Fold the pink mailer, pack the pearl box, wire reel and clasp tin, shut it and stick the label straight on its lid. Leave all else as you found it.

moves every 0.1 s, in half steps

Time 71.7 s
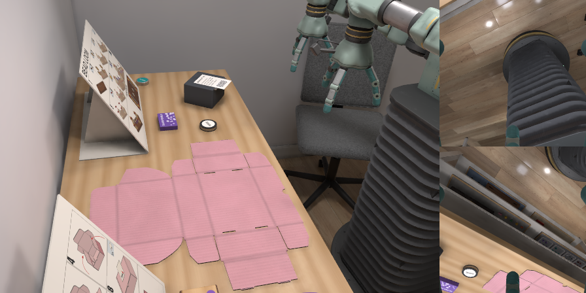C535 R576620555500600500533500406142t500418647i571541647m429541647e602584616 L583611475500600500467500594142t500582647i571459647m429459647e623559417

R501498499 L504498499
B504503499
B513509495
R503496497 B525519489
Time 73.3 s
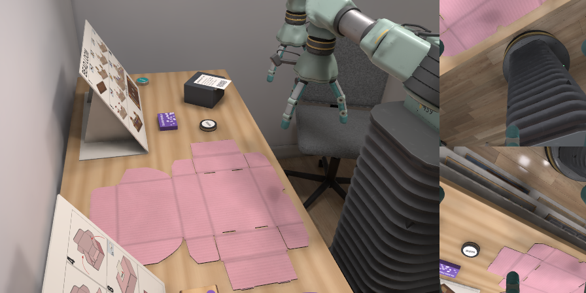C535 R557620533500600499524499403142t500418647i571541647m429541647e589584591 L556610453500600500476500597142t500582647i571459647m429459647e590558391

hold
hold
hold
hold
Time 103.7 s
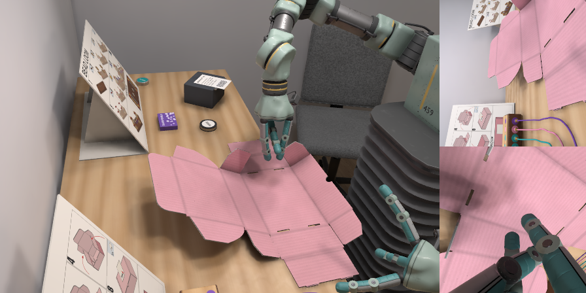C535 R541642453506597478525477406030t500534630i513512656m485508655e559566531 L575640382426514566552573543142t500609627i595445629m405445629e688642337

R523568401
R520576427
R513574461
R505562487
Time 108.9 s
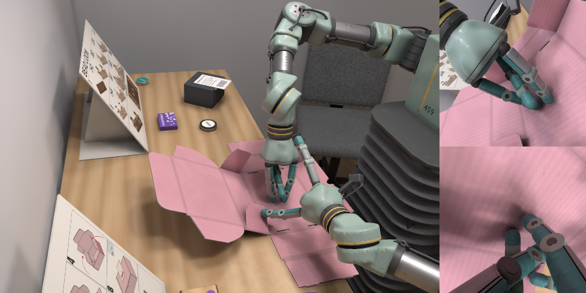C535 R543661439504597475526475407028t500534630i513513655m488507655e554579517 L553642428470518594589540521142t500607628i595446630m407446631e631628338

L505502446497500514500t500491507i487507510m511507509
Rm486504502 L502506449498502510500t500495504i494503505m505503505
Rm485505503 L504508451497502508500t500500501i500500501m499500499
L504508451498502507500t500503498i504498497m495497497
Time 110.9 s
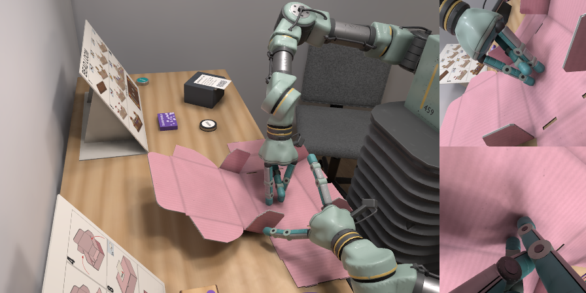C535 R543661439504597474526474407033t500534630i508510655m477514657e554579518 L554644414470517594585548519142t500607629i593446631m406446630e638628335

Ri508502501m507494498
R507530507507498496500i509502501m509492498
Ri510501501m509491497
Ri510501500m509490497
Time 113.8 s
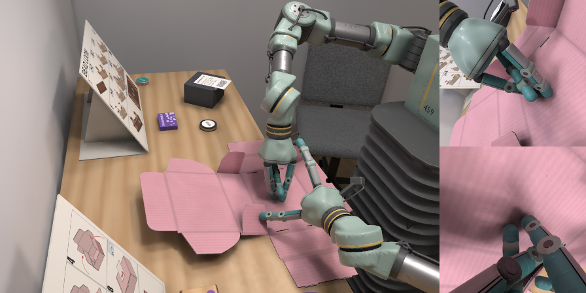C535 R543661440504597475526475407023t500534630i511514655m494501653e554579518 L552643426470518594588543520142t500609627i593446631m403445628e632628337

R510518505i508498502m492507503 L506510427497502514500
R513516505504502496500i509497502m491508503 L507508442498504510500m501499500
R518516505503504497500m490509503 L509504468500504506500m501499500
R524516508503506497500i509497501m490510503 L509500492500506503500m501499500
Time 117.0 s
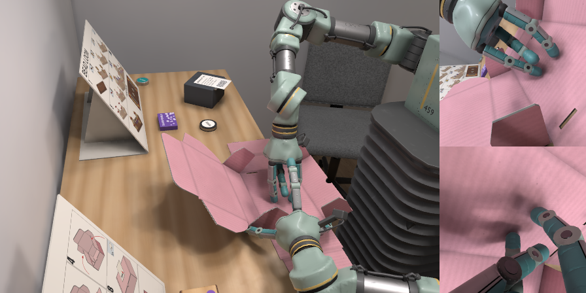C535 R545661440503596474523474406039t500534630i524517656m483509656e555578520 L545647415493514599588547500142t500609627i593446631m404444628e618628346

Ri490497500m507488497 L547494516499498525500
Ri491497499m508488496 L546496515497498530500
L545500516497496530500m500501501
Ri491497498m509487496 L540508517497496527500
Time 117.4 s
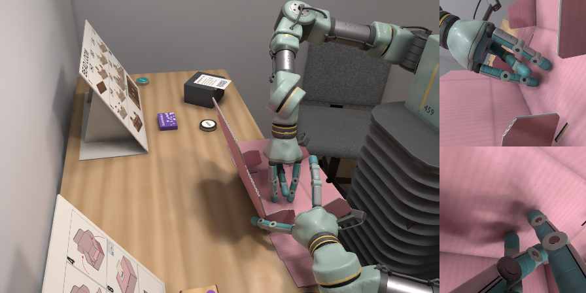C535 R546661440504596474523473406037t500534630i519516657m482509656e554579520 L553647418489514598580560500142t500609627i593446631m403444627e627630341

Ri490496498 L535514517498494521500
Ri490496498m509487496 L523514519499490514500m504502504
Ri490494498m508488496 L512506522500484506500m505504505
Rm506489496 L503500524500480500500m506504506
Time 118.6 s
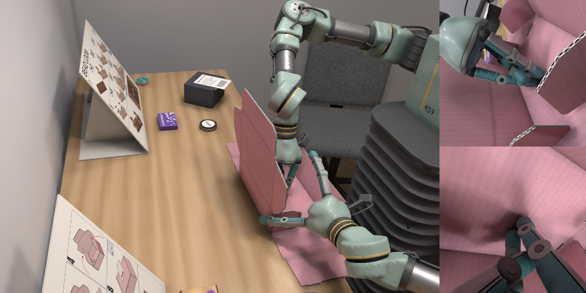C535 R545661440502596474523474406025t500534630i508510655m487508655e554578520 L555647422472523593580559510142t500606629i584451637m405445629e634628336

Rm503489497 L490482501491500481500m505503505
L489482499491500481500
Rm502489497 L489482499491498481500m503501502
L489484499489498483500
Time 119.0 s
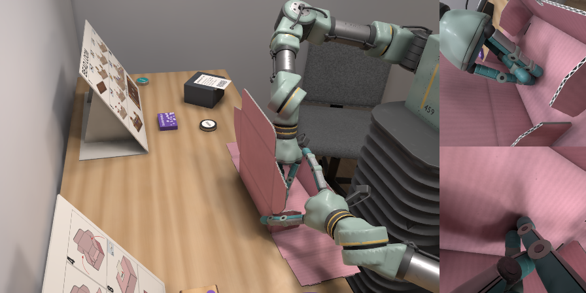C535 R545661440502596474523474406025t500534630i508510655m487508655e555578520 L554645422474530592585552507142t500605631i583452638m407446631e631622336

L489484499489498483500
Rm502489498 L492488500492500485500t500491506i495503502m506503505
Rm502488498 Lt500490507i494504503m507504506
Li494504503m508505506
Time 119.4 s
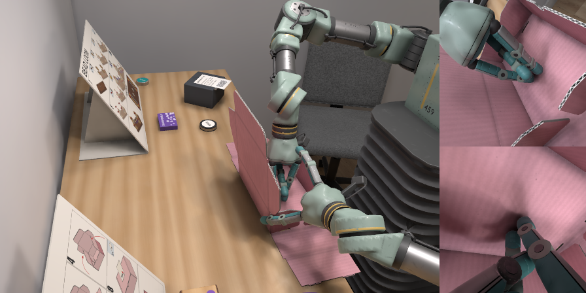C535 R545661440502596474523474406025t500534630i508510655m487508655e555578520 L552643421477537590590544505142t500601633i579454640m409447632e628617336

Rm501488498 L498498504499500499500t500491505i494503503m508505506
Lt500491505i494504503m509506506
Rm500489498 Lt500490506i493504503m509506506
L498496504t500485509i489507506m515509509
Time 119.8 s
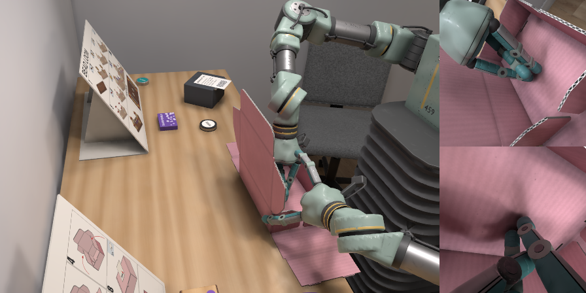C535 R545661439502596474523474406025t500534630i508510655m487507655e554578520 L552643421477538590590543505142t500598636i573458643m413450635e628617336

Lt500483509i488507505m516509508
Rm500490498 Lt500483509i488507505m518509509
Rm499490498 Lt500483508i491505504m515508508
hold
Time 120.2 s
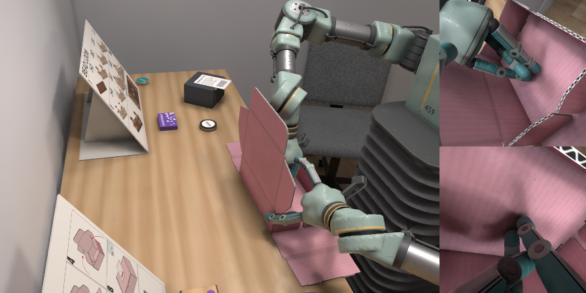C535 R545661439502596474523474406025t500534630i508510655m486507655e554578520 L553644421477538590590542505142t500593640i560466649m420453639e628617336

Li497502501m513509507
Lm513510507
Rm499491499
R509526510 L495496510
R509518510m498491499 L494498511
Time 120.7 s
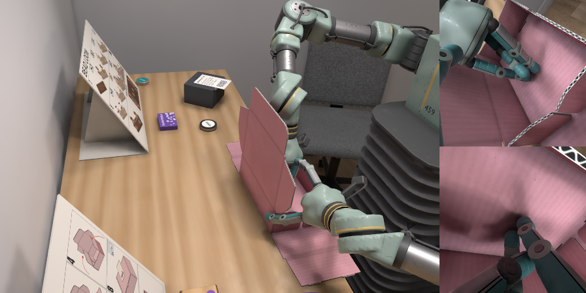C535 R545661439502596474523474406026t500534630i508510655m486507655e555578520 L553644421478538590591542504142t500592640i556468650m420452639e628617336

R508508509 L494500514
R507500507 L495502513
R508496506506502495500m501494498
R510496502504504496500m502495498 L501500501500502503500t501485506m512512507
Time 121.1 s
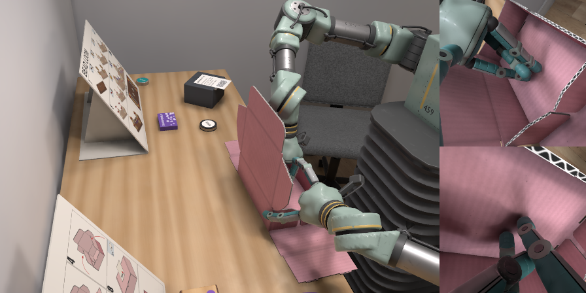C535 R546661440504597476522475406028t500534630i508510655m481502655e555577519 L552644422478538590591542504142t500591641i556468650m421451639e627617336

R514498498503506497500m502496498 L504500496500506503500
R516498496501508499500m502498499 L506498495500508503500t501486505m511514507
R513498496500508500500m502500500 L507500493500508503500
R511498498500508500500m503502500 L505498493500506503500t501487505m511515507
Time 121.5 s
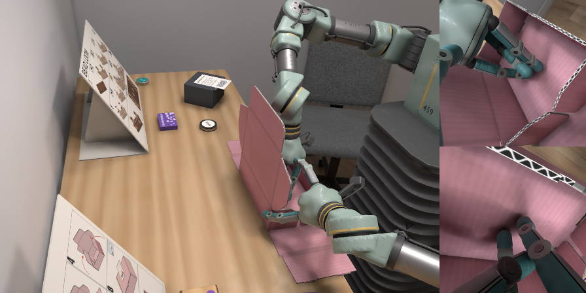C535 R548661440504597477518476404027t500534630i508510655m483499654e555577518 L552644422481537591591542501142t500590642i556468650m421450639e627617337

R509498498500506500500m503503500 L504500496500506503500
Rm503503500 Lt501488505m511516508
Rm501504501 Lt501488505
Rm501505501 Lt501488505
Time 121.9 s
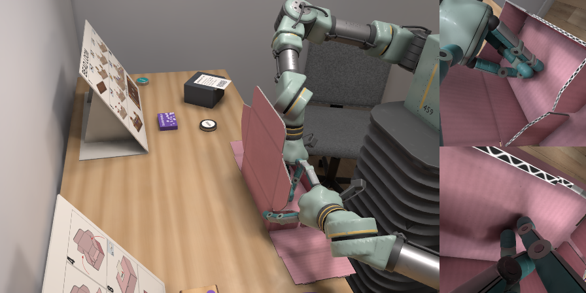C535 R549661439503597477515477404025t500534630i508510655m485503654e555576518 L553644421483537591590543499142t500590642i556468650m420450639e626617337

Rm500505501 Lt501488505
Lt502489504i501499500
Lt502489504
Rm499501500 Lt502489504m511517508
R500498503 Lt502489504m512517508
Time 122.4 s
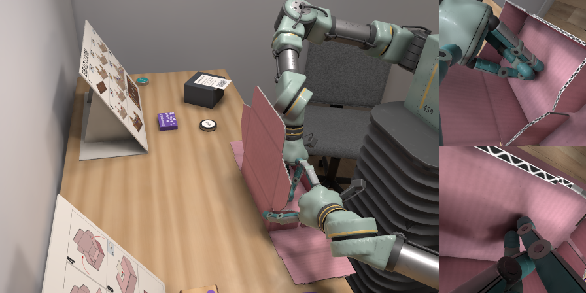C535 R549661439504597477515477404026t500534630i508510655m486507655e555576518 L553644421483537591590543499142t500590642i557467650m420450639e626617337

Lt502489504i499500500m512518508
Lt502489504m513518508
Lt502489504
L503500500t502489504
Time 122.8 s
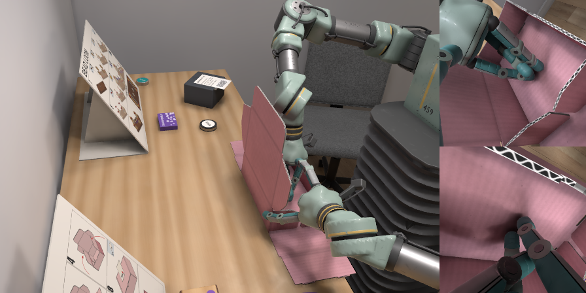C535 R549661439504597477515477404026t500534630i508510655m485508655e555576518 L553644421483537591590543499142t500590641i556467650m420451639e626617337

Lt502489505
R503498503 L504500502t502489505m512518508
R506498503 L507500505t502489505
R510498505 L511500506t502488505
R515498505 L515500508t502488505m512518508
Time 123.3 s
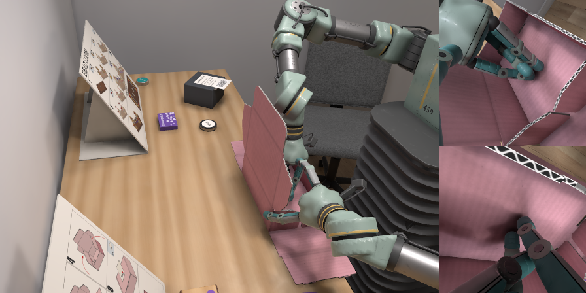C535 R549661440503597477515477404026t500534630i508510655m485508655e555576518 L553644421483537591590543499142t500591641i556467650m420452639e627617337

R515500505m501500500 L515498508t502488505
R511508503m500500501 Lt502488505m512518508
R506516503 Lt502488504
R503526503 L504500504t502488504m514518508
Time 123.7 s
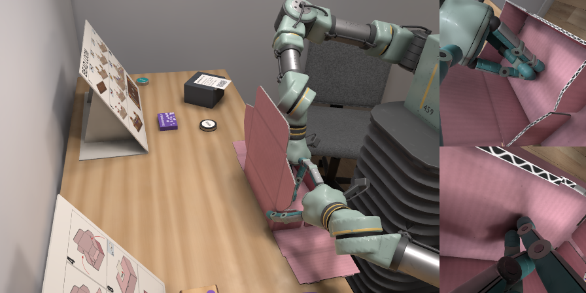C535 R550661440503597476516476404025t500534630i508510655m487507655e555576518 L555644421483537591590544499142t500591641i556467650m419452639e628617336

R504532504m501499499 Lt502488504
R504532504m501498499 Lt502489505
R507532505 Lt502489505m515518509
Rm495500501 Lt502489504
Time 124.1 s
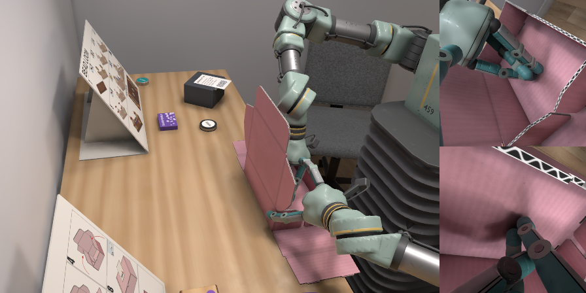C535 R550661440501597475516475405023t500534630i508510655m491507654e555577519 L555644422483537591590544499142t500590642i556467650m419452638e628617336

Rm492501501 Lt502489504
Rm491501502 Lt502489504m516518509
Rm490501502 L501500504t502485506i495503501m520521510
Ri506503501m492499502 L501504507500498500500t502481507i490506502m524524511
Rm491500502 L499508511t502481507i490506501m525524511
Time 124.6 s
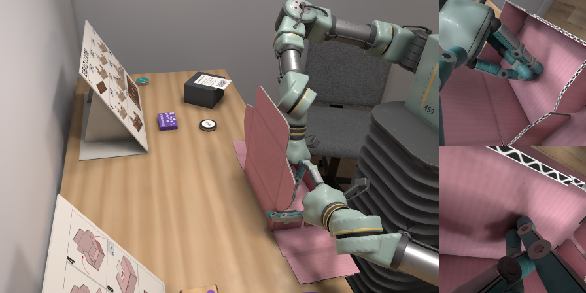C535 R550661440501597474516475405024t500534630i508510655m489507654e555577519 L555644422483538591590544499142t500590641i551471651m419452639e627617336

Ri507503501m490500502 L499510514500496500500t502481507i492505501
Ri505503501m489500502 L498514518500496500500t502482506m524525511
R508532506505500493500m488502503 L499516523500494500500t502483506
Rm487502503 L497520527t502483506m522527510
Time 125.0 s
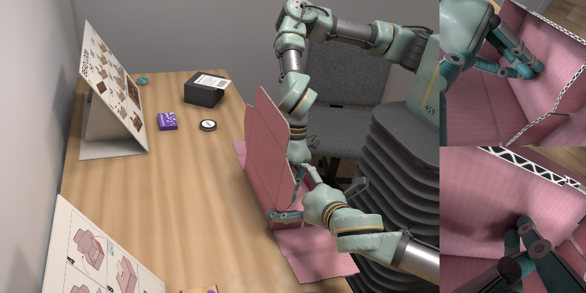C535 R550661439501597475516475405024t500534630i509510655m488506654e555577519 L555644422481539590590543500141t500591641i545474652m422451639e627617336

L499522528504494502500t500477508m525518510
Rm488502502 L497524530
Rm490502502
Rm487504502
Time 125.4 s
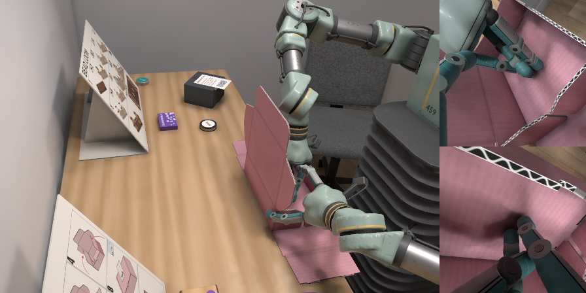C535 R551661439501597475516475404024t500534630i509510655m487505655e555577519 L554646422479540589590543503139t500590641i545474652m427447639e627617336

hold
Rm487505502
R504532504m487505502
R504528504m485505502
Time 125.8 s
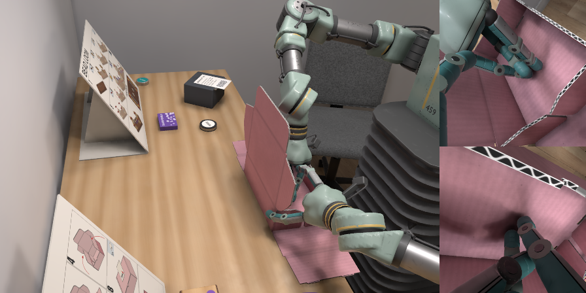C535 R550661439501597475516475405025t500534630i509510655m487506654e555577520 L554646422479540589591542503139t500591641i545474652m427446639e627617336

R504516504m485505502
R505498506m487504502
R507474505m487505502
R511448503m490507503 L500512521506500503500
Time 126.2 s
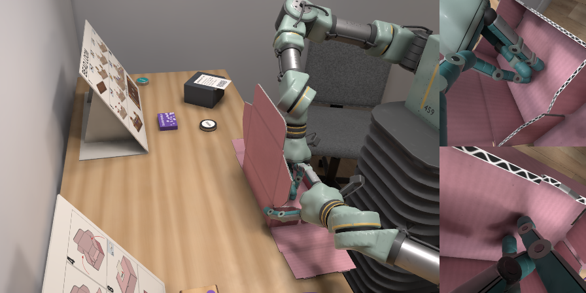C535 R551661441503597476515476404031t500534630i509510655m478508655e555576520 L553646424479540589591542503138t500589642i545474652m429445639e626618337

R518416502m499503501
R522400507497500503500m505501500
R516398512483504511500m508498499e522440551
R506410519468508521500m508497499e522456580
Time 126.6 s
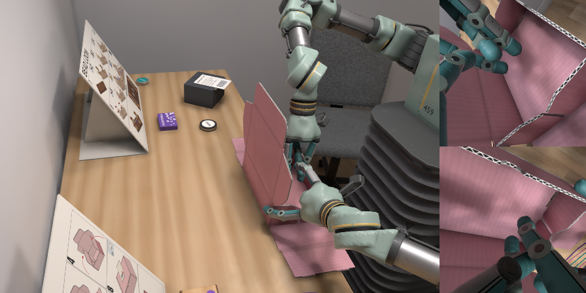C535 R553646441501597474515474405032t500534630i509510655m478511656e557567523 L554646425479539590591542503137t500588642i545474652m430443639e626618337

R498432518462508524500m506497499 Lm517527510
R496450517464506522500e509514584
R497464511467504520500e494576582
R497470511468506518500e485630581
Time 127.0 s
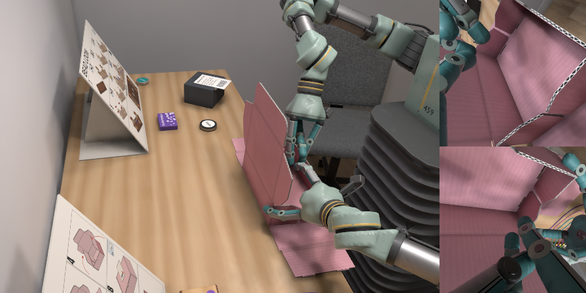C535 R553635443487588454516456412028t500534630i509510655m484508656e560567538 L554646425479539590591542503137t500588642i545474652m430443639e627618337

R492468512465508521500e488660579
R486458518455510528500e501678575
R484450520449512533500e518682570
R475452517458512528500e521650546
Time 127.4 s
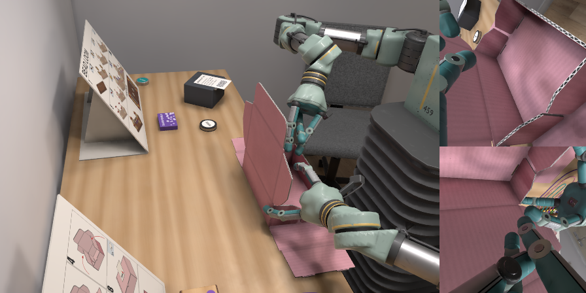C535 R550627445471568433520436426027t500534630i509510655m484508655e559595551 L554646425479539590591542503137t500588642i545474652m430443640e627618337

R464462505475508517500e512594516
R456474494e501546489
R452480487e495522483
R450486486e494510481
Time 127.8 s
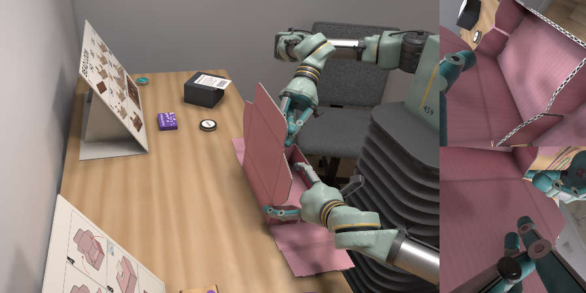C535 R542623444466562429522432430027t500534630i509510655m484508655e560607552 L554646425479539590591542503137t500588642i545474652m430443640e627618337

R448494488e494502481 Lm516528510
R445502488
R445504488m501500500
R444502486
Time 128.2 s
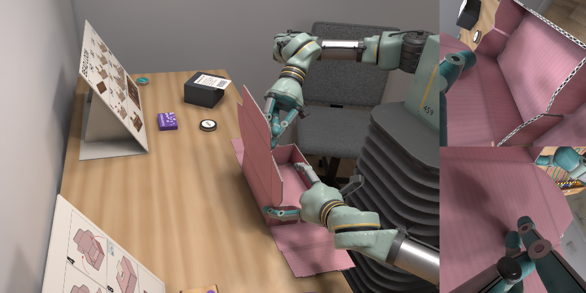C535 R533623441466562429522432430026t500534630i509510655m487508655e559608550 L554646425479539590591542503137t500588642i545474652m429443639e627618337

R448502488
R483500496m496500501
R531498510m494500502
R571494519m492500502
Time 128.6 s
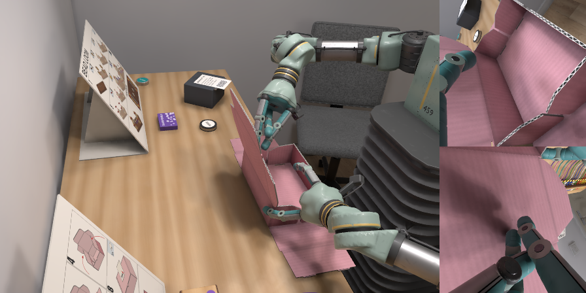C535 R530623440466562429522432430024t500534630i509510655m489507655e559608548 L553646425479539590591542503137t500588642i545474652m429443639e627618337

R588494528
R580502555496498501500m497499500e527506562
R567514591494494503500m499501500 Lt500481507m518529511
R553524623490490504500m501501500
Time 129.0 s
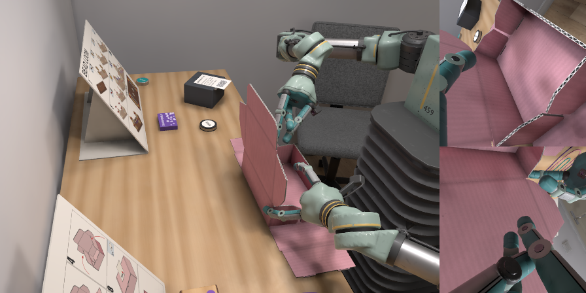C535 R543623448466560428523431431027t500534630i509510655m484507656e563609558 L554646425479538590591542503137t500588642i545474652m429443639e627618337

R549528637490488504500m501501500
R546530637488488505500e625512654
R545530635488490505500e639490646
R541538633485488513500e661472643
